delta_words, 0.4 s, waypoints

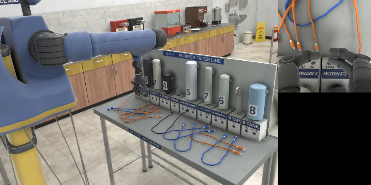R -34 710 1769, 6 99 8, -63 -2 77, 22, tips 0 -23 159, 15 22 160, -15 21 160. Camera 788, -3 36 93, 100 8 0

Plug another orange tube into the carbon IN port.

R right 60 down 19 near 97 tipnear 3 ccw 2 tipleft 4 open 1t500500501i500500500m500501500
